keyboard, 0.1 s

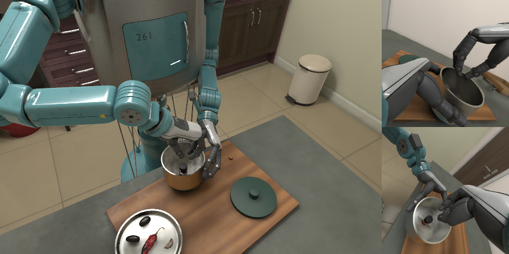R -10 505 413, 0 100 -1, 98 0 20, 7, tips 15 36 124, 23 58 125, 6 58 125. L 4 558 423, -65 34 -68, -72 0 69, 96, tips 17 27 115, 21 -100 126, 4 -100 127. Base. Camera 633, 0 70 71, 100 0 0

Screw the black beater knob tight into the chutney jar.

R> r5 e3 L> thumb 1 3 -3 index 0 -7 -7 middle 0 -10 -7
